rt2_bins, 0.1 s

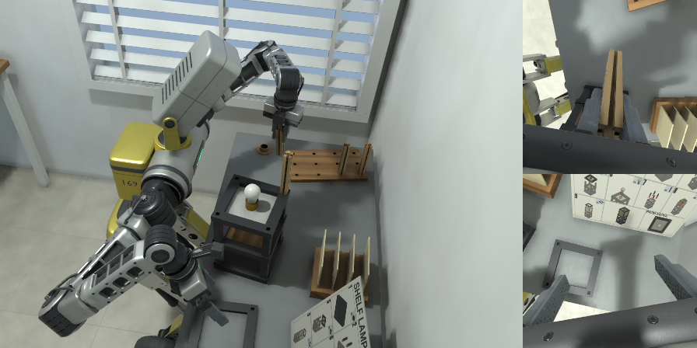R 249 -419 332, 50 0 -87, 43 -87 25, 110. L 326 164 335, -5 0 -100, 96 -28 -5, 21. Base. Camera 381 -923 1245, -7 71 -70, 99 14 5

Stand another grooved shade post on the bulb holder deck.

0 128 128 128 128 128 128 0 119 118 136 126 133 101 254 128 128 128
